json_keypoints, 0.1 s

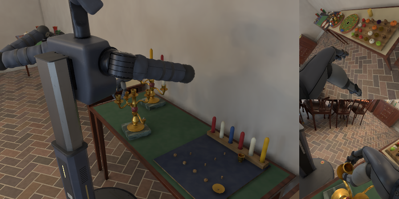R 262 45 271, -27 -10 -96, -37 93 1, 23, tips 15 27 124, 24 66 125, 6 65 125, -10 43 56, -22 42 51. L 199 579 423, 0 0 -100, -62 -78 0, 96, tips 15 12 123, 21 -106 124, 4 -106 125, -13 -107 122, -28 -104 102. Camera -570 -929 889, 67 59 -45, 65 -76 -3
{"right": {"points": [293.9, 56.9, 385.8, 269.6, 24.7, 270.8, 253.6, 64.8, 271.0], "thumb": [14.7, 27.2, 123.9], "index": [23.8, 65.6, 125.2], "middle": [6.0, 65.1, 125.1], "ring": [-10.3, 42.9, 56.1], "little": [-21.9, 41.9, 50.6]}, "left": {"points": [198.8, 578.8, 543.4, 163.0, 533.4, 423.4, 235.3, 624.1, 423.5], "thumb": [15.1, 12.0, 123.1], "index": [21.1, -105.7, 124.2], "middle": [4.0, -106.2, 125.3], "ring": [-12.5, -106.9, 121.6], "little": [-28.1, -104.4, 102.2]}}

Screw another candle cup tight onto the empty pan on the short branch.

{"right": {"points": [297.2, 41.7, 384.8, 262.2, 30.4, 269.7, 263.5, 59.1, 270.1], "thumb": [17.0, 55.8, 113.1], "index": [21.5, 50.5, 120.3], "middle": [5.1, 51.0, 119.2], "ring": [-10.7, 42.4, 56.0], "little": [-21.3, 41.5, 50.9]}, "left": {"points": [199.8, 579.1, 543.2, 163.9, 533.7, 423.2, 236.2, 624.4, 423.3]}}
